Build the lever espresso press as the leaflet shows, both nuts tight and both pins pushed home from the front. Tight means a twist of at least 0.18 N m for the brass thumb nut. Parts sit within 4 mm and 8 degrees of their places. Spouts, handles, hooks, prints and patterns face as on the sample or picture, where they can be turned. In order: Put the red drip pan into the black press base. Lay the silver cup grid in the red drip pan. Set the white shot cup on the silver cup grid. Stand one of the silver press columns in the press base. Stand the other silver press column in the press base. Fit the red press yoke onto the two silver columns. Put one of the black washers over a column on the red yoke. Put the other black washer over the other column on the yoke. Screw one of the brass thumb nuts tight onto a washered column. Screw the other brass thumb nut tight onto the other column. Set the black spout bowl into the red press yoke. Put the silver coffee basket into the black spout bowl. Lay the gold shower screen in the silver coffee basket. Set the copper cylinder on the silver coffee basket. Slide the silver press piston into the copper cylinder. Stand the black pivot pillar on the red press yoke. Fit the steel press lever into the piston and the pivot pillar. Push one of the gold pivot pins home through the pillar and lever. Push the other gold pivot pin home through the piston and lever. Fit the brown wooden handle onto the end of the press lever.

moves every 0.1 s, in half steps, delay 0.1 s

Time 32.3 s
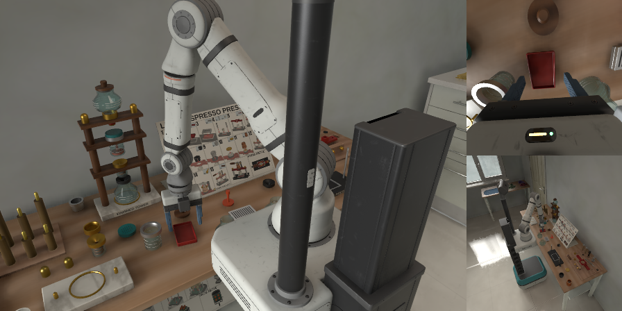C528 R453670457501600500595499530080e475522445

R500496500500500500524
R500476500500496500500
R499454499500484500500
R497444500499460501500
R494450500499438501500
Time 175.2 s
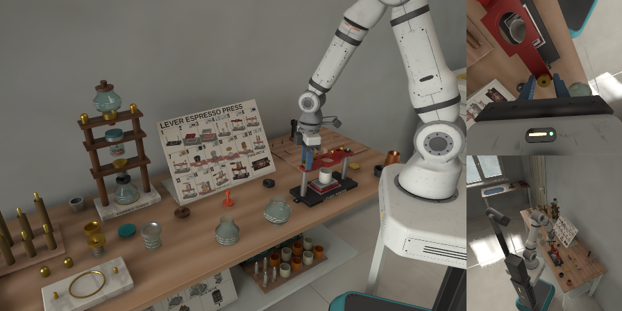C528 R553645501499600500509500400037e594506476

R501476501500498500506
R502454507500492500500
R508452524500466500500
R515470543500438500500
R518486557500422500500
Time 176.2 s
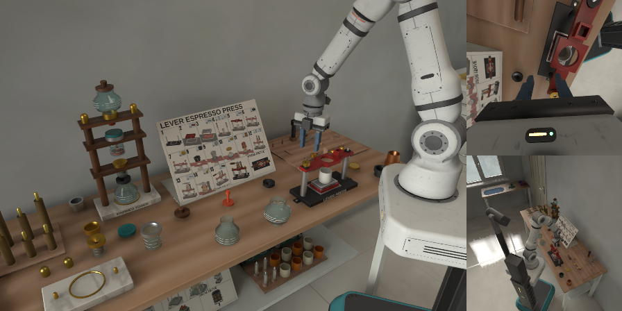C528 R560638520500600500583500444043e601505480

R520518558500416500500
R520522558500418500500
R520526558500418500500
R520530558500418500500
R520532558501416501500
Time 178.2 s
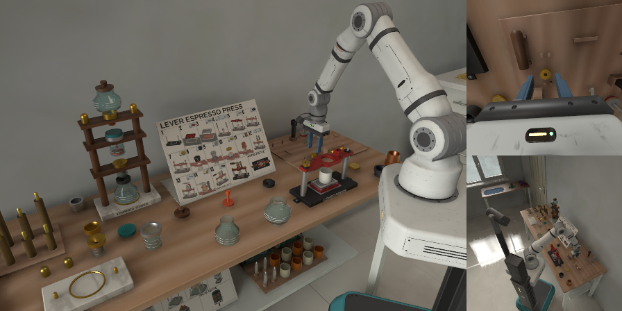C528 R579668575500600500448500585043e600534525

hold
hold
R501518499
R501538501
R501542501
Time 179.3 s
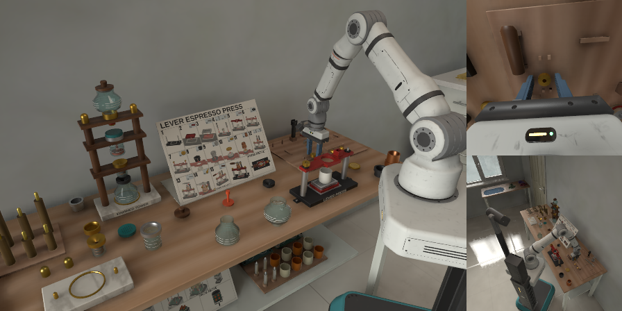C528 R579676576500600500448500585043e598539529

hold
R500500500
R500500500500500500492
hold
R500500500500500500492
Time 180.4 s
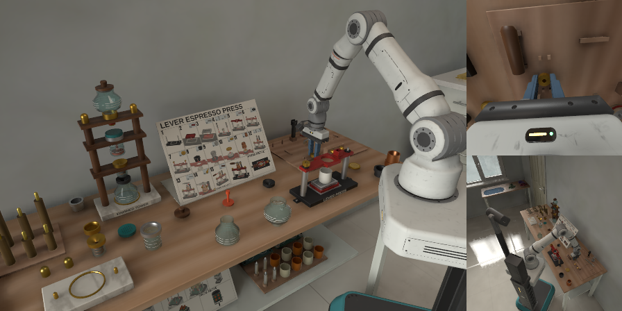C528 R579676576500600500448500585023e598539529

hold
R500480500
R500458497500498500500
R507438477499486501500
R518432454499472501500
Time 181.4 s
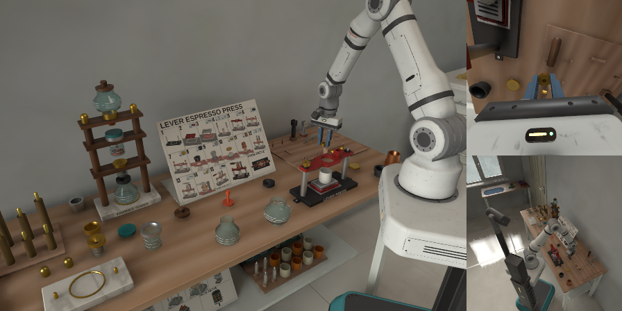C528 R586652557499600501420499560023e606516508

R525438431499460499500
R525440431499460499500
R525446431499458501500
R526458429499458501500
R526472432500460500500
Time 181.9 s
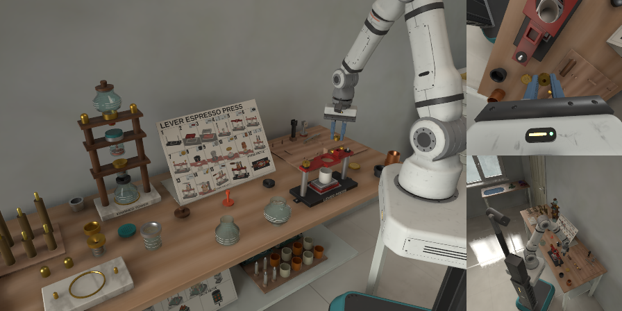C528 R592639541499600501405499530023e613506492

R525488434499462499500
R523502439499464499500
R517508451500472500500
R513506468500482500500
R506502484
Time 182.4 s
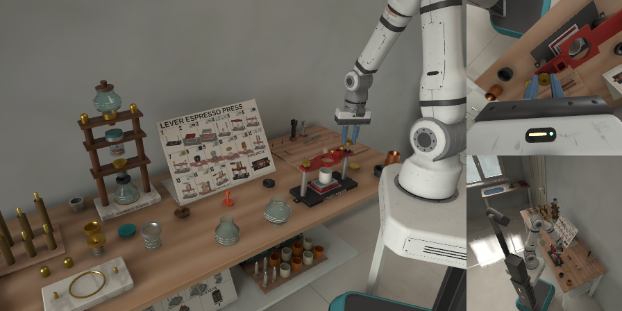C528 R597638526499600501400499501023e618501479

hold
R499500501500500500500
hold
R500500503
R502502513
R503506524
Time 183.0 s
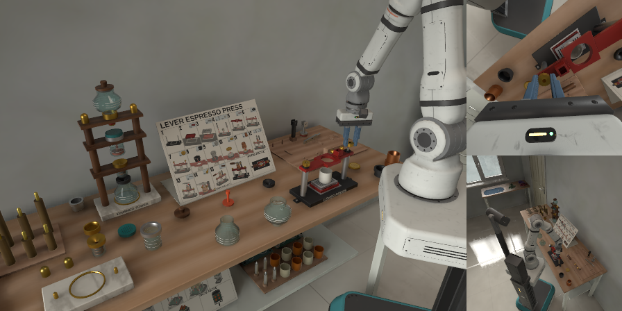C528 R597638525499600500400499498023e618501479

R501512523
R499516513
R499516504
R500514500
R501514499
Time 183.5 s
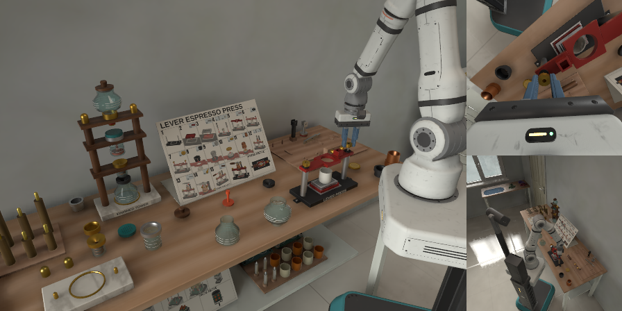C528 R598641528499600500400499499023e616503485

R500512500
hold
R500504500
hold
hold
R500504500500548500500
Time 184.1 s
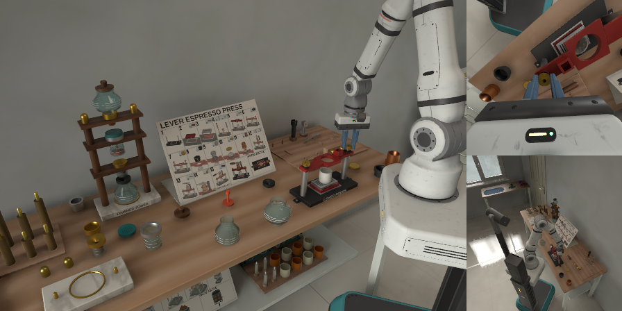C528 R598643528499600500400499499023e616503486

R500504500500596500500
R500504500500622500500
R500504500500626500500
R500504500500626500500
R500504500500626500500
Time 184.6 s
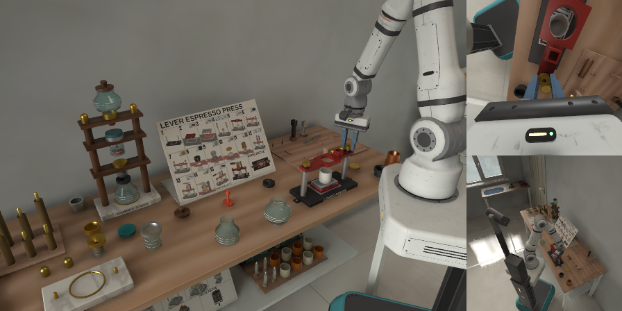C528 R598643528500600501434499575023e616503486

R500504500500626500500
R500504500500626500500
R500502500500626500500
R500502500500626500500
R500502500500626500500
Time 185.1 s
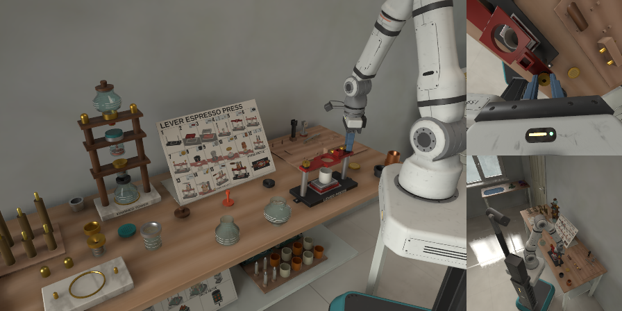C528 R598643528500600501527499596023e616503486

R500502500500626500500
R500502500500626500500
R500502500500626500500
R500502500501626499500
R500502500501626499500
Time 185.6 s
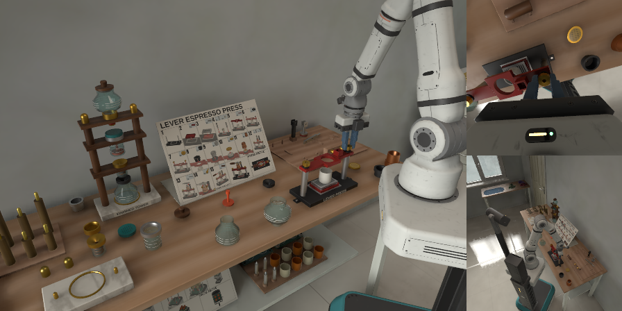C528 R598643528500600500598500520023e616503486

R500502500500626500500
R500502500500626500500
R500502500500626500500
R500502500500626500500
R500502500501626499500
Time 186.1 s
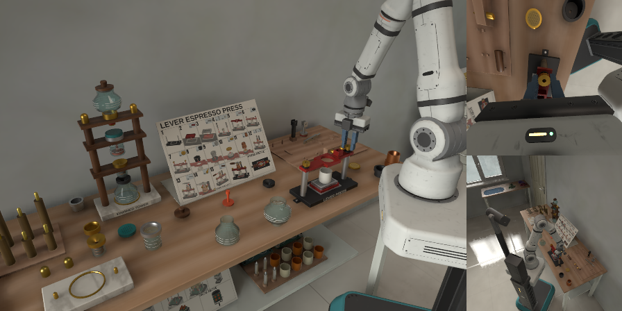C528 R598643528500600500553500415023e616503486

R500502500501626499500
R500502500501626501500
R500502500501626501500
R500502500500626500500
R500502500500618500500
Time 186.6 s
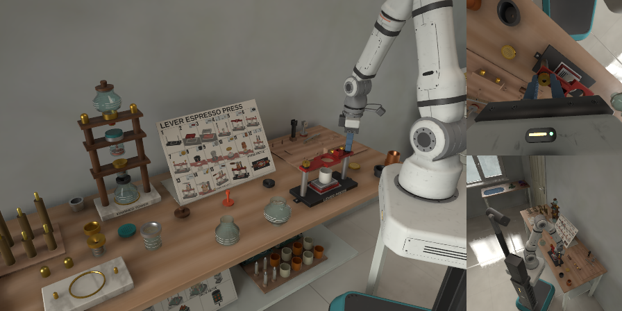C528 R598643528500600500448500414023e616503486

R500502500500578500500
hold
hold
R500502500501502499500
hold
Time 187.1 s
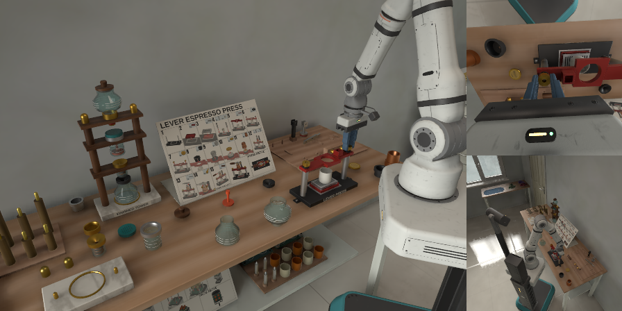C528 R598643528500600500416500445023e616503486

hold
R500502500500500500510
R500502500500500500509
hold
hold
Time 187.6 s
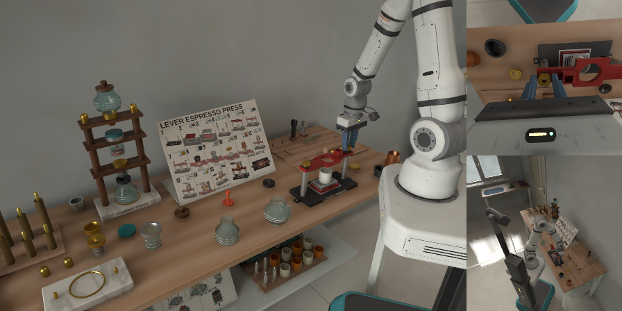C528 R598644529500600500416500446032e616503487

R500498500500492500500
R500498500500452500500
R500500500500410500500
R500500500500386500500
R500500500500382500500
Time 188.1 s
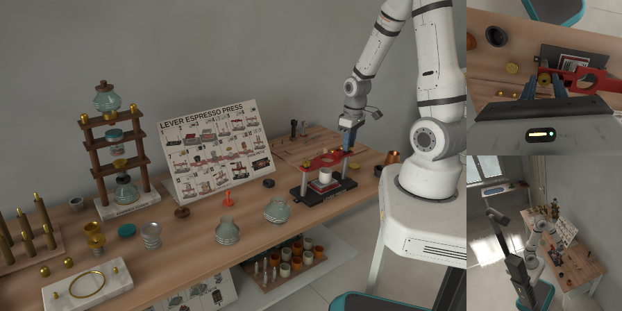C528 R598643528500600500445500416032e616503487

R500500500500380500500
R500500500500380500500
R500500500499380499500
R500500500499380499500
R500500500500380500500
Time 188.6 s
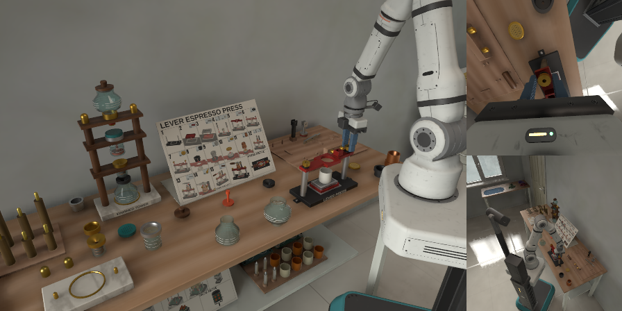C528 R598643529500600500536500407032e615503487

R500500500500380500500
R500500500500380500500
R500500500500380500500
R500500500500380500500
R500498500499380499500
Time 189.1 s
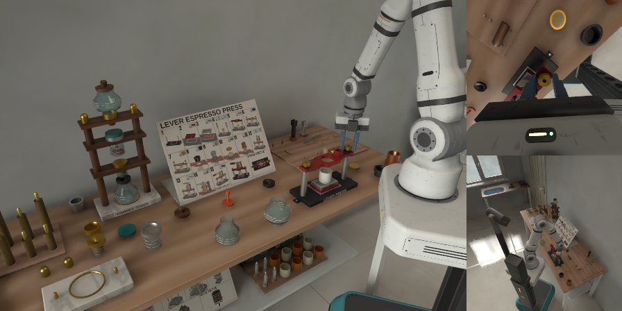C528 R598644529500600501599500486032e615503486

R500500500499380499500
R500500500500380500500
R500500500500380500500
R500498500500380500500
R500500500500380500500
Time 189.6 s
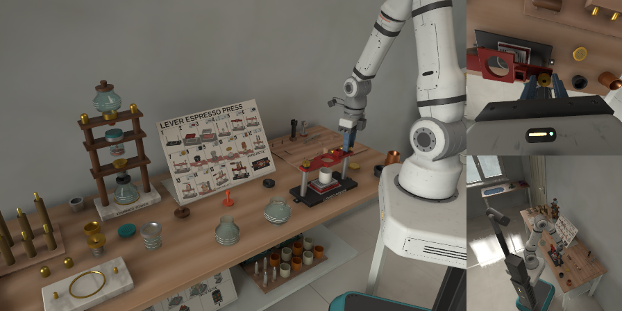C528 R598643528500600501560499580032e616503486

R500500500500380500500
R500500500500380500500
R500500500500382500500
R500500500500382500500
R500500500500380500500
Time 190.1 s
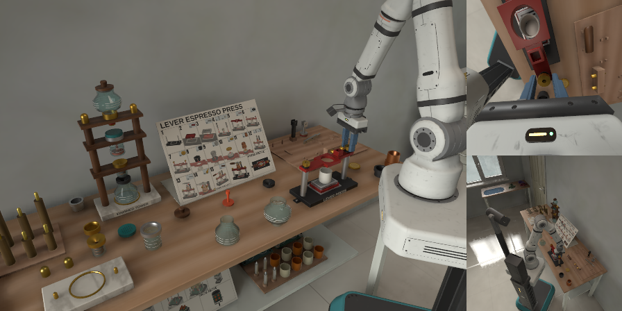C528 R598643529500600501460499592032e616503486

R500500500501380499500
R500500500501380499500
R500500500500380500500
R500498500500388500500
R500500500500428500500
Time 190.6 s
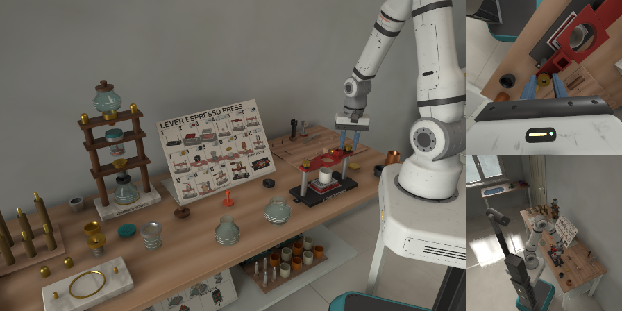C528 R598644528500600501400500499032e616503486

R500500500500470500500
hold
hold
R501498499500502500492
hold
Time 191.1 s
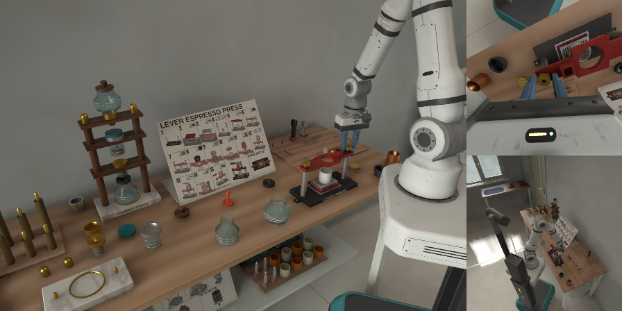C528 R598644529500600501403500477032e616503487

R500500500500500500500
R500500500500500500492
hold
hold
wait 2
R500500500500546500500
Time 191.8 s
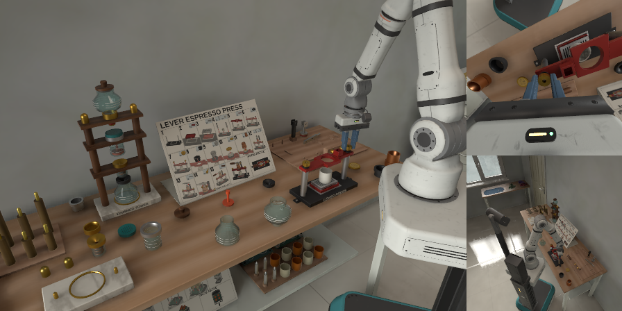C528 R598643528500600501403500477025e616503486

R500500500500594500500
R500502500500618500500
R500502500500618500500
R500502500500620500500
R500502500500620500500
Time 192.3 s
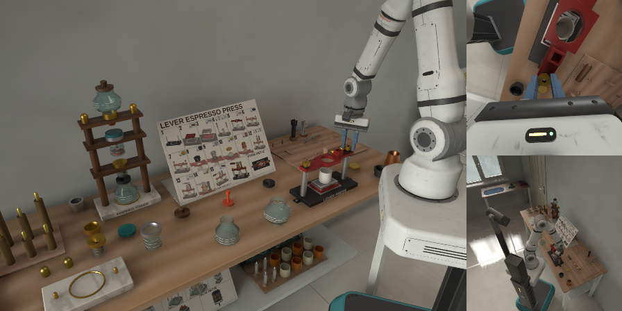C528 R598643528500600501418499557025e616503486

R500502500500620500500
R500502500500620500500
R500502500501620501500
R500502500501620501500
R500502500500620500500
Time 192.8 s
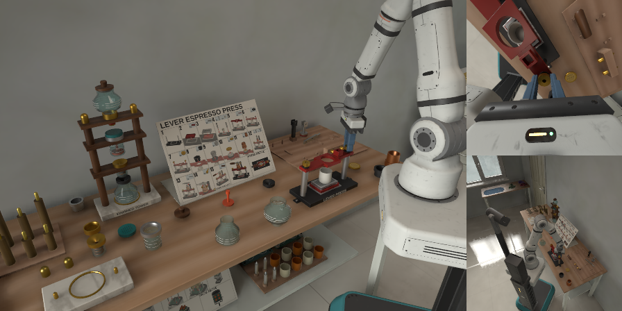C528 R598643528500600501510499599025e616503486

R500502500500618500500
R500502500500618500500
R500502500500620500500
R500502500500620500500
R500502500500620500500
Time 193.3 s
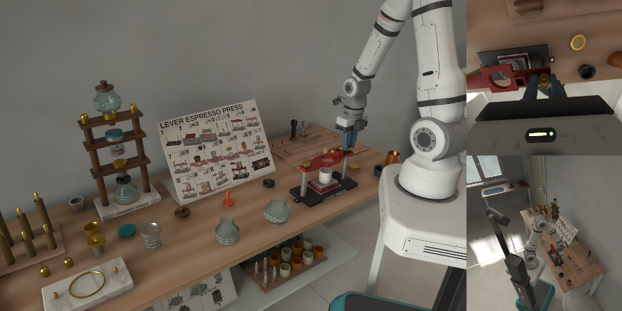C528 R598643529500600501592500540025e615503487

R500502500500620500500
R500502500500620500500
R500502500500620500500
R500502500500620500500
R500502500500620500500
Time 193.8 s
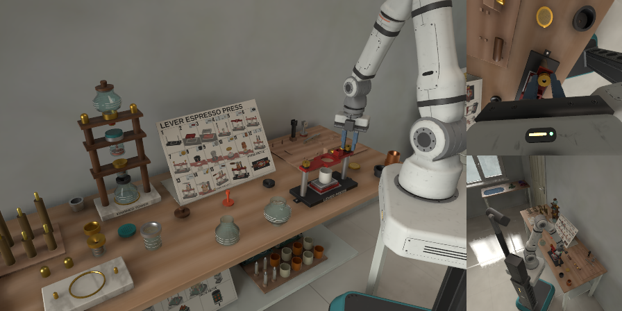C528 R598644529500600500573500431025e615503487

R500502500501620499500
R500502500501620499500
R500502500501618501500
R500502500501618501500
R500502500500620500500
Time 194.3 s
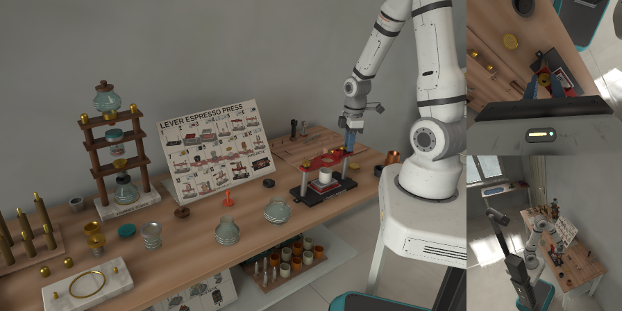C528 R598644528500600500476500403025e616503487

R500502500500620500500
R500502500500612500500
R500502500500574500500
hold
hold
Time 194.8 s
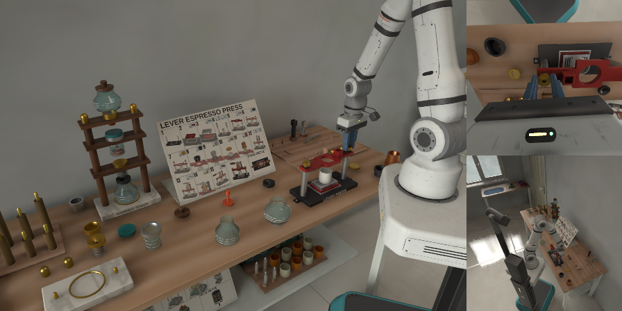C528 R598644528500600500416500445025e616503487

hold
R500502500500500500510
R500502500500500500507
hold
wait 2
R500498500
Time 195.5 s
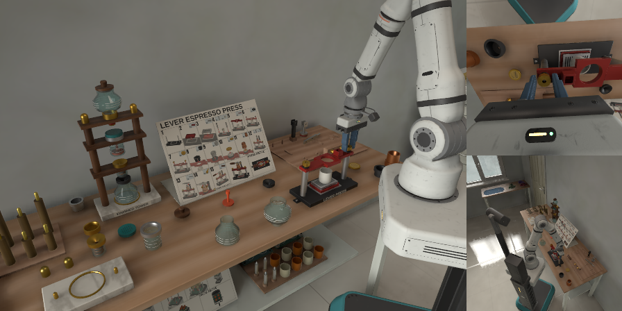C528 R598644528500600500416500446032e615504487

R500498500500474500500
R500500500500428500500
R500500500500394500500
R500500500500382500500
R500500500500382500500
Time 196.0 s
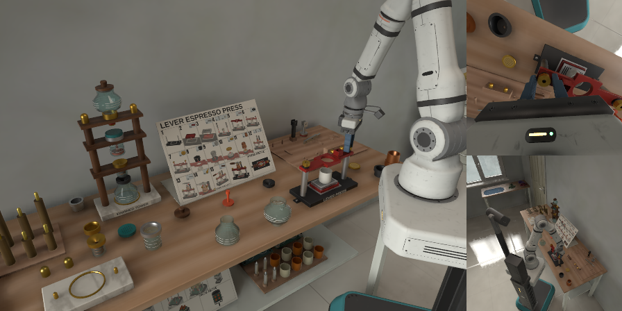C528 R598644528500600500455500411032e615504487

R500500500500382500500
R500500500500380500500
R500500500500380500500
R500500500500380500500
R500500500500380500500
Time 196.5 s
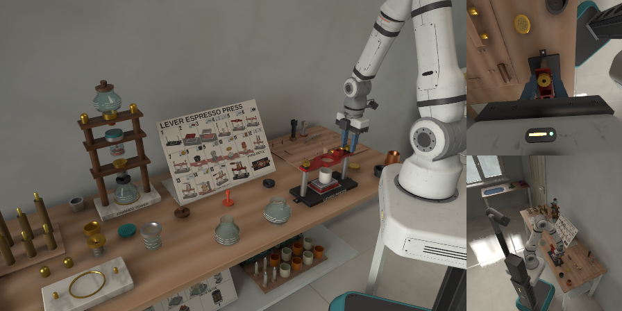C528 R598644528500600500564500423032e615504487

R500498500500380500500
R500498500500380500500
R500500500499382499500
R500500500499382499500
R500500500500380500500
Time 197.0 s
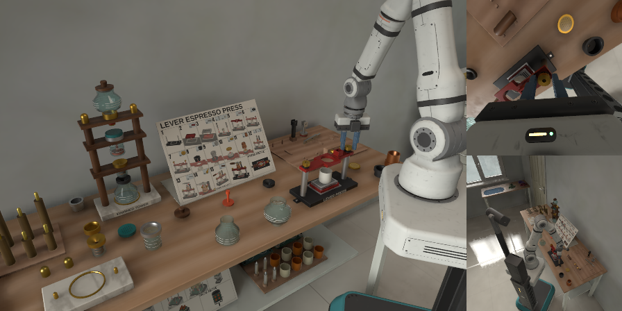C528 R598644528500600500600500507032e615503487

R500500500500380500500
R500500500500380500500
R499500501500380500500
R500500500500380500500
R500500500500382500500
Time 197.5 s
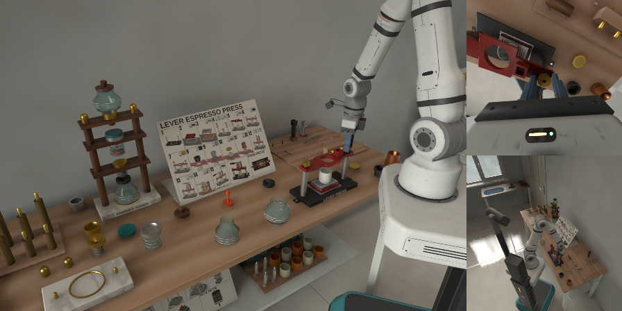C528 R598644528500600501532499595032e615503487

R500500500500382500500
R500500500500380500500
R500500500500380500500
R500498500500380500500
R500498500500380500500
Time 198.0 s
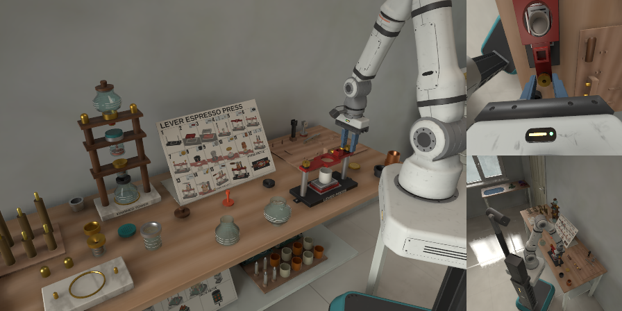C528 R598644528500600500434499575032e615504487

R500500500500380500500
R500500500500382500500
R500500500500382500500
R500500500500406500500
R500500500500450500500
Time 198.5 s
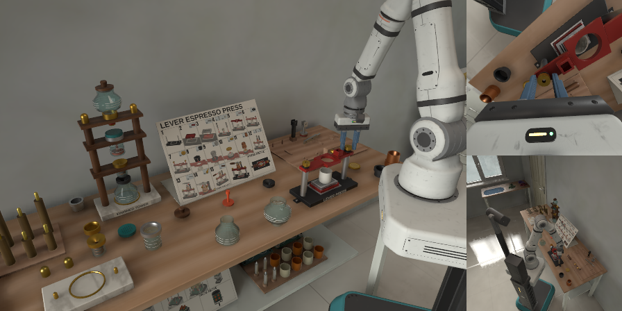C528 R598644528500600500401500485032e615504487

hold
hold
hold
R500500500500500500492
hold
hold
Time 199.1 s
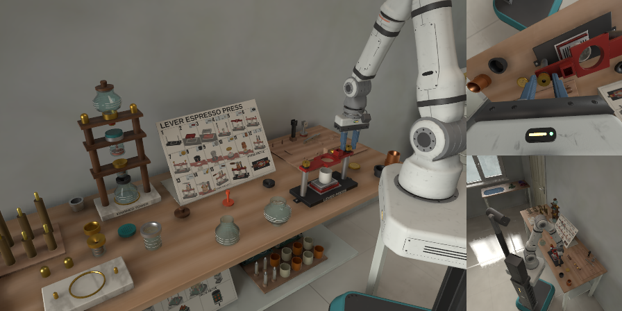C528 R598644528500600500402500478030e615504487

R500500500500500500492
hold
hold
R500500500500500500492
hold
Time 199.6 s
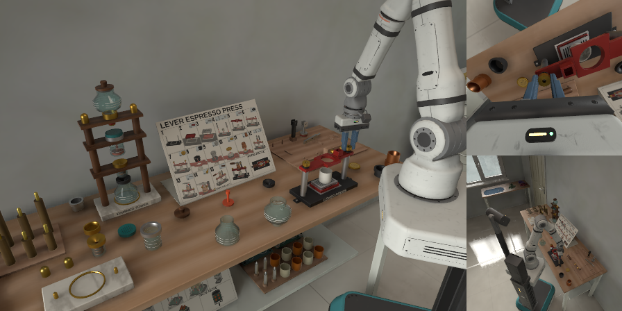C528 R598644529500600500402500478024e615504487

hold
R500500500500548500500
R500500500500594500500
R500500500500618500500
R500500500500618500500
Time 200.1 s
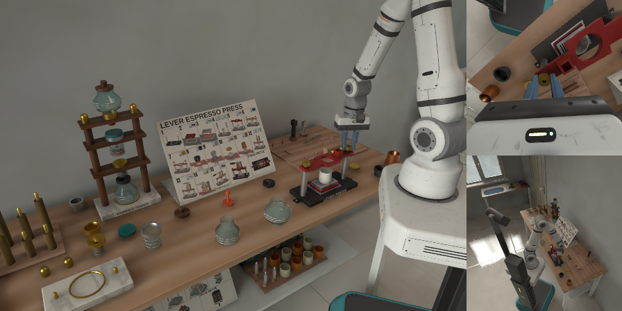C528 R598644529500600500402500520023e615504487

R500500500501620501500
R500500500501620501500
R500500500500620500500
R500500500500620500500
R500500500500620500500
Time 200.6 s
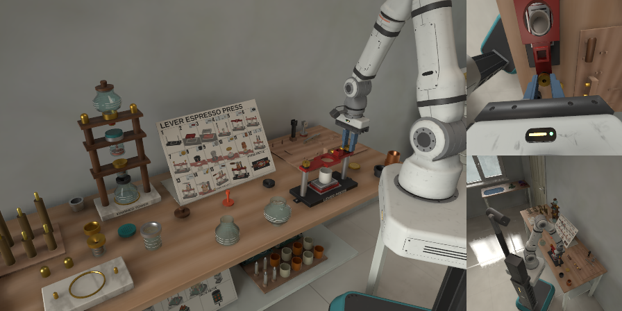C528 R598644529500600501459499591023e615504487

R500500500500620500500
R500500500500620500500
R500500500500620500500
R500500500500618500500
R500500500501618499500
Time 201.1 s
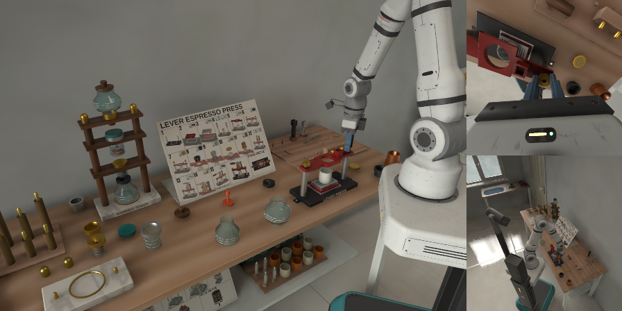C528 R598644528500600500560500580023e615504487

R500500500501620499500
R500500500500620500500
R500500500500620500500
R500500500501620499500
R500500500501620499500
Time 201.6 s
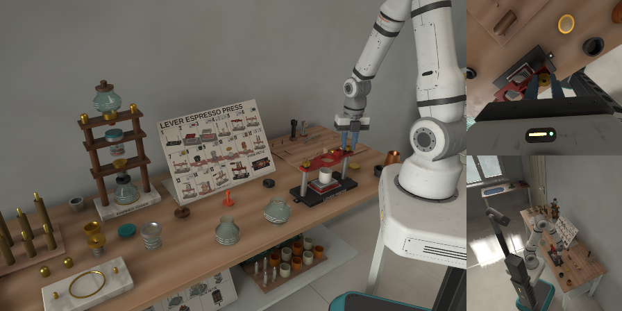C528 R598644528500600500597500477023e615504487

R500500500501620499500
R500500500500620500500
R500500500500620500500
R500500500500618500500
R500500500503620500500
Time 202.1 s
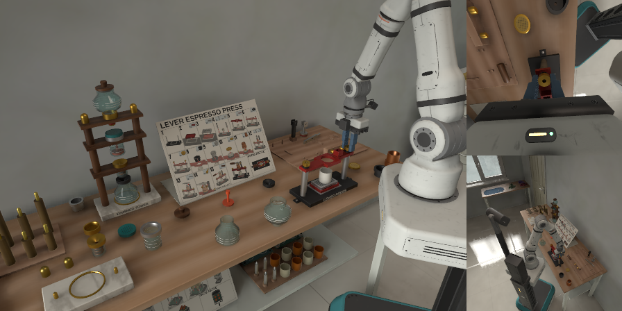C528 R598644528500600500528500404023e615504487

R500500500501620499500
R500500500500620500500
R500500500501620501500
R500500500501612501500
R500500500500572500500
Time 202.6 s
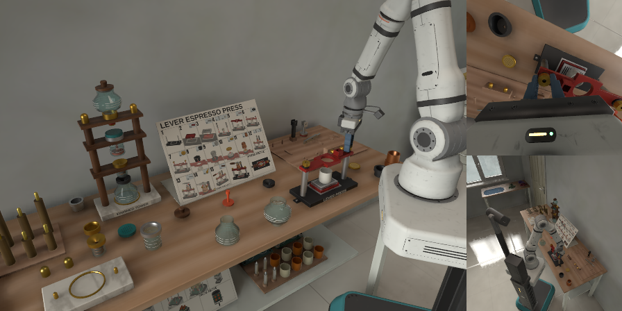C528 R598644529500600500438500422023e615504487

R500500500500530500500
hold
hold
R500500500500498500510
R500500500500498500509
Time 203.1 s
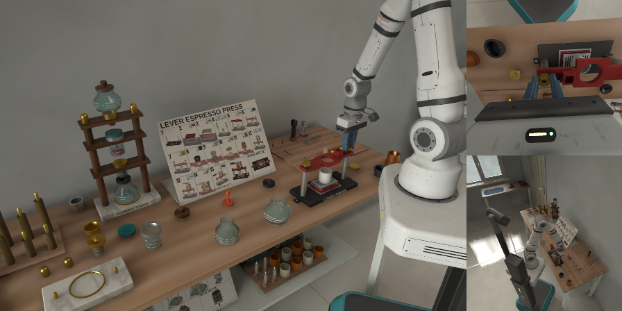C528 R598644529500600500416500446023e615504487

R500500500500500500500
hold
R500500500500492500500
R500500500500452500500
R500500500500410500500
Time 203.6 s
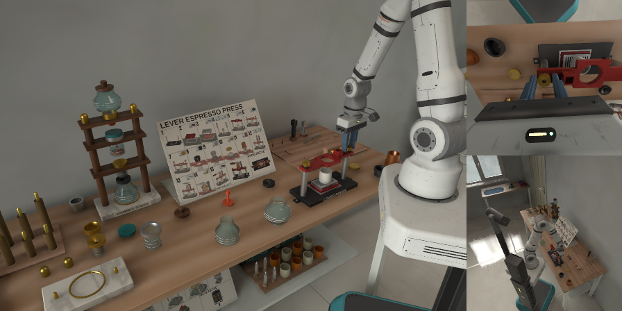C528 R598644529500600500419500442032e615504487

R500500500500386500500
R500500500500382500500
R500498500500380500500
R500498500500380500500
R500500500500380500500
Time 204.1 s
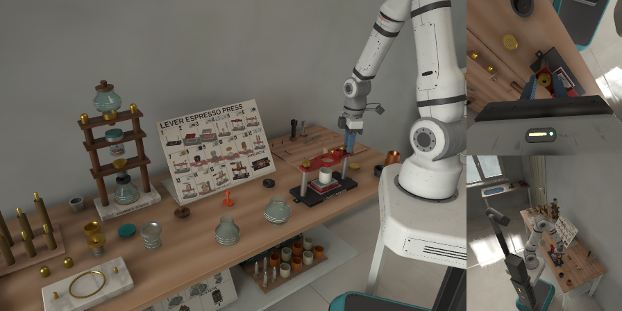C528 R598644529500600500506500400032e615504487

R500500500500380500500
R500500500499380499500
R501500499499380499500
R500500500500380500500
R500500500500380500500
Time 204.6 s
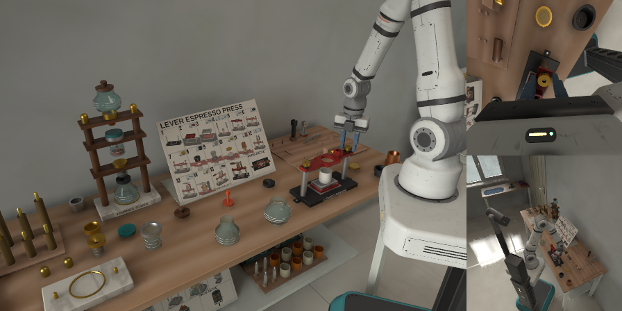C528 R598644528500600500590500456032e615504487

R500500500500380500500
R500500500500380500500
R500500500500382500500
R500498500500382500500
R500500500499380499500
